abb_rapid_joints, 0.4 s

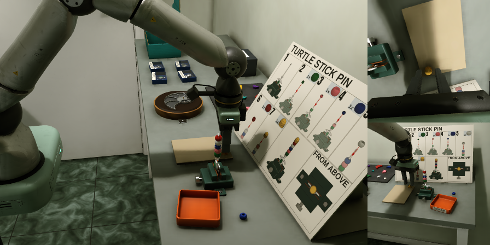R joints 13 35 6 88 -4 57 3, 604 -85 919, 0 0 -100, 15 99 0, 28. Torso joints 466. Camera 375 -838 1436, 14 85 -50, 99 -16 0
MoveAbsJ [12.7,35.0,5.8,88.2,-3.8,57.0,2.8], vmax, fine, tool0;
g_MoveTo 27.8;
Set_torso [466.3];

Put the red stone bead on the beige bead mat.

MoveAbsJ [12.6,25.9,4.4,90.9,-4.1,56.0,5.3], vmax, fine, tool0;
